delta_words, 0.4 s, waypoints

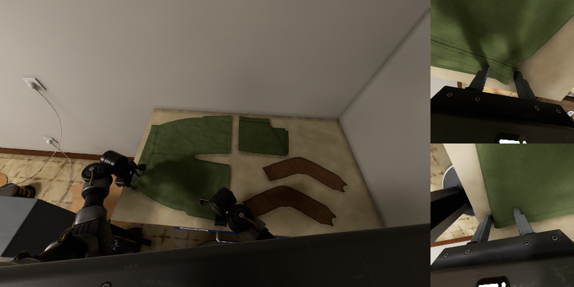R 24 816 188, 0 100 1, 8 -1 100, 49. L -396 816 345, 0 100 2, -8 2 -100, 55. Base. Head -5 55. Camera 1630, 0 82 57, 100 0 0

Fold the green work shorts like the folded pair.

R right 2 down 2 away 3 tipnear 1 close 11 L right 1 down 3 away 4 tipnear 1 close 14 B500500500 E497499
